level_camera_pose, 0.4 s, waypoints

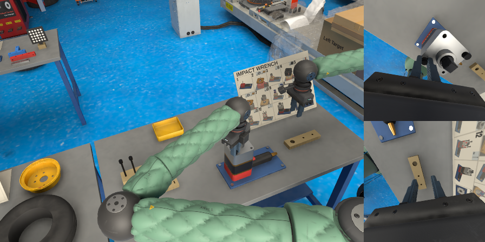R 425 866 973, 0 100 0, -35 0 94, 34. L 128 846 746, 0 100 1, 71 -1 70, 15. Camera 1035, -6 67 74, 100 9 0
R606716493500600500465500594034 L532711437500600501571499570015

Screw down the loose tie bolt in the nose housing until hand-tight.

L532711436500600501599501489006
